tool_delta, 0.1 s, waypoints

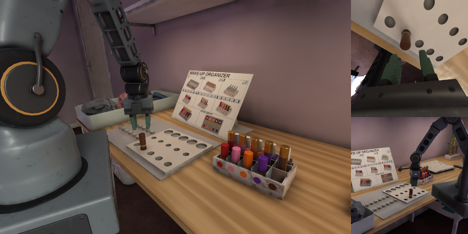R -136 237 609, 1 100 0, 100 -1 0, 38. Base. Camera 358, -2 33 94, 100 5 0

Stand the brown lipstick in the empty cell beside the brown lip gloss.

R504495512501500500500 B500500500
